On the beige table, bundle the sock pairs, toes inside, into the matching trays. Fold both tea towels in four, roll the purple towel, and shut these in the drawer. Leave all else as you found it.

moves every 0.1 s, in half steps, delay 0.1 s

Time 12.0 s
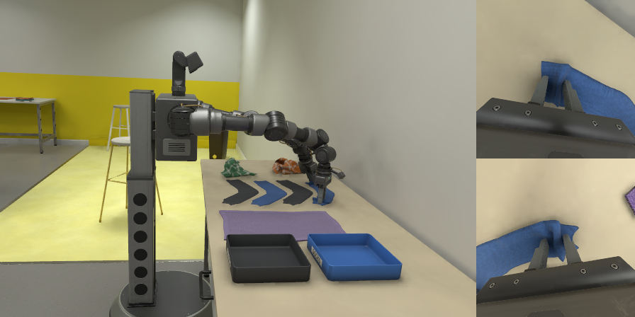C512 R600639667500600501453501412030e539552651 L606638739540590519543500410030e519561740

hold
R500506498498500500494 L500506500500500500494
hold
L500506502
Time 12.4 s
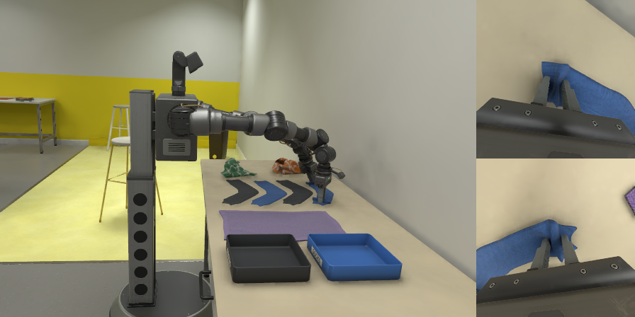C512 R600639667501600500453501412024e539552651 L606638739540590519543500410024e519562740

R500506500500500502500
hold
hold
R500506498500500500495 L500506502500500500495
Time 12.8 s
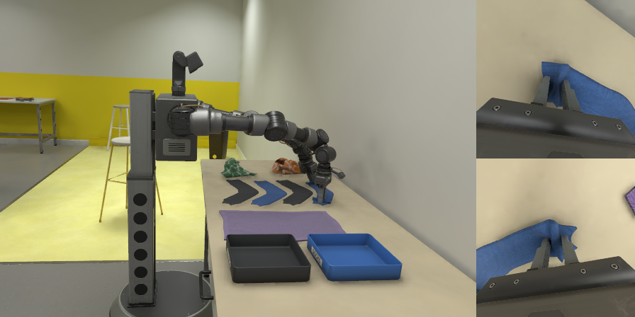C512 R600639667500600500453500412024e539552652 L606638739540590519543500410024e519562740

hold
L500506502500500502495
hold
hold
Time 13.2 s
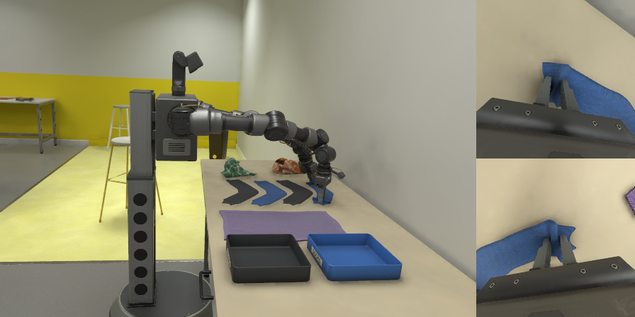C512 R600639667500600501453501412019e539552651 L606638739540590519543500410019e519561741

L500506500500498500500
R500506498498500502493 L500506500500498500493
Le501492508
L500506502
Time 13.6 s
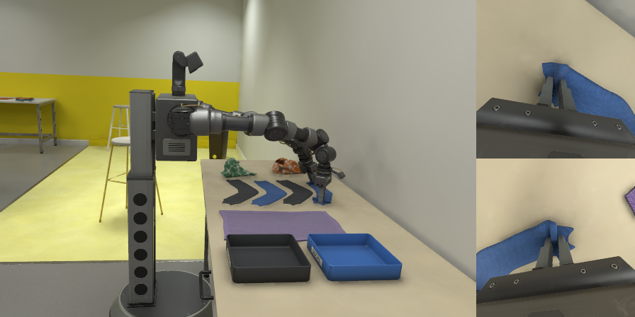C512 R600639667500600500453500412012e539552651 L606638739540590519544500410012e519562740

hold
hold
R500506498500500500494 L500506502500500500494
R500506498500500500494 L500506502500500500494
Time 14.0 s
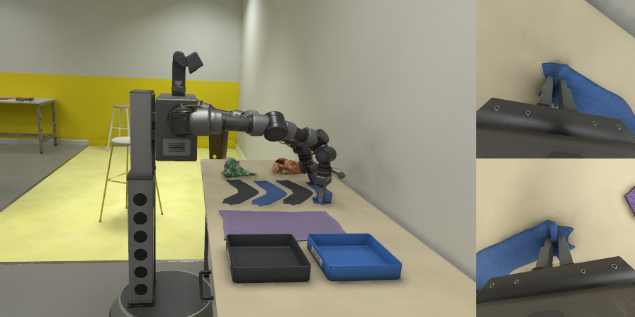C512 R600639667500600500453500412006e539552652 L606638739540590519544500410006e519561741

hold
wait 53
R498490500 L498490502
R496472500 L498472500
R494458500 L496458500e507466515
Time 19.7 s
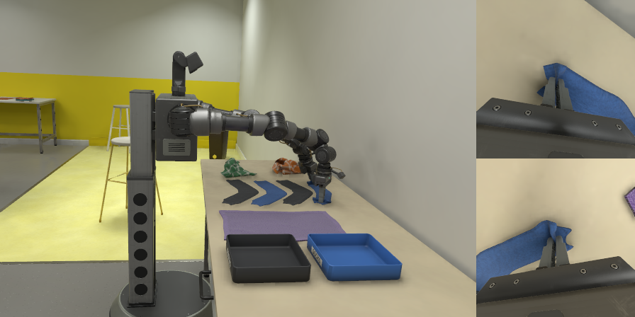C512 R599638667500600500453500412004e539552651 L606637739540590519544500410004e519559742

R492456501 L492458497
R488460501 L488460497
R488466501 L488464497
R486472499 L486470497
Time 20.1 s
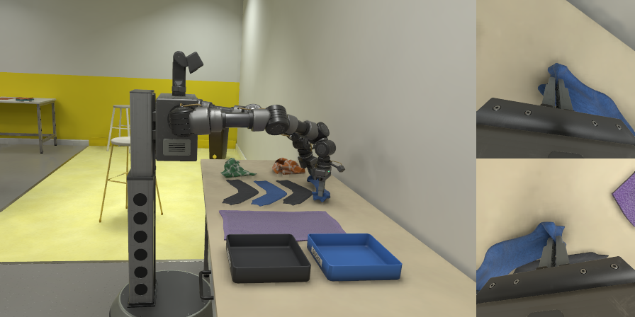C512 R598630667500600500453500412004e540544648 L605630738540590519544500410004e521552745

R484476499 L484476499500500502500
R474478498 L474480496498500506500
R462482497 L462484495495500510500
R444484496 L444486494495500514500
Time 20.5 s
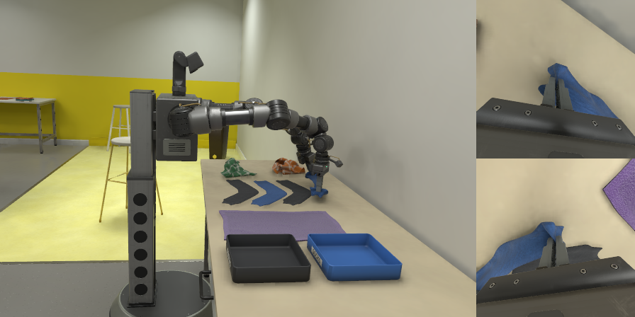C512 R595625667500600500453500412004e540538642 L601624737539590519544500410004e522545751

R430484494 L430488492493500513500
R418486492 L419488490493500513500
R408486491 L409488489493500513500e497458558
R404490490 L405490488495500514500e494462550
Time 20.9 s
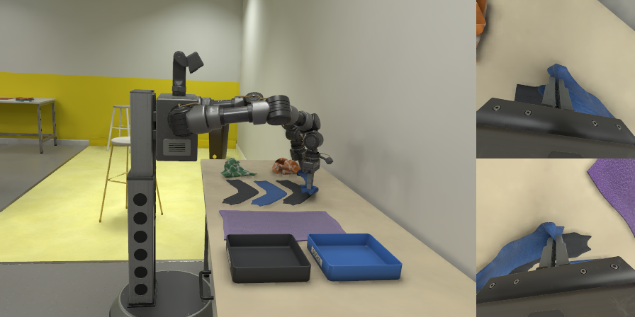C512 R583623666500600500453500412004e539533627 L589622736531594515544500410004e522538761

R404492490 L407494489495500516500e492468546
R413496489 L413498489493500515500
R421498490e489490463 L421498490493500515500
R432500493e490492469 L430502492495500514500e496488526
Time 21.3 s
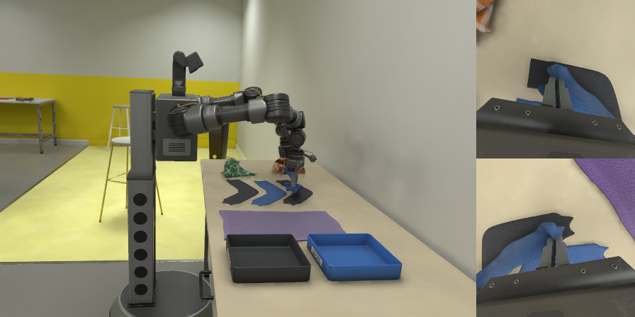C512 R565621664501600500453501412004e536530614 L571620733523597511544500410004e521531770

R438504493e492496475 L438506493495500512500e496488520
R442508493 L442510493495500510500e495486518
R444512494 L444512494495500510500e495486512
R448514496 L446516494495500512500e497494510
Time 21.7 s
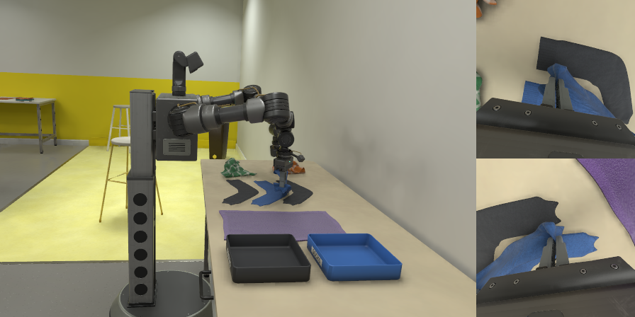C512 R552621662501600500453500412004e534529609 L559621732516598507544500410004e520529775

R450518496 L448520494495500512500
R450524494 L450524494495500512500
R454526494 L452526494495500510500
R456530495 L454530494495500510500
